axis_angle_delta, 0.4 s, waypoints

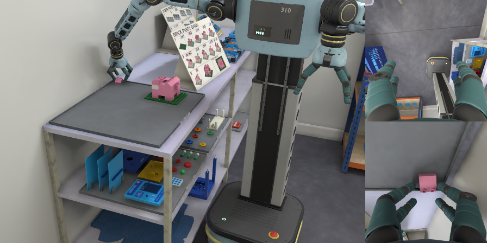R 35 -745 36, -36 -14 -92, 18 -98 8, 39, tips 18 -28 131, 19 28 131, -19 27 131, -19 -28 131. L 505 236 319, 0 0 -100, 0 -100 0, 112, tips 19 66 131, 19 -66 131, -19 -66 131, -19 66 131. Base. Camera 1573 309 728, -81 -37 -45, -43 90 2

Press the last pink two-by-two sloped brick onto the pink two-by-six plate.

right position: -0.1 0.9 0.0; rotation: 0.99 0.15 0.01 4.1; gripper: 4.0; ring: 0.0 0.0 0.1
left position: 0.0 0.0 0.0; rotation: -0.16 -0.98 -0.11 0.1
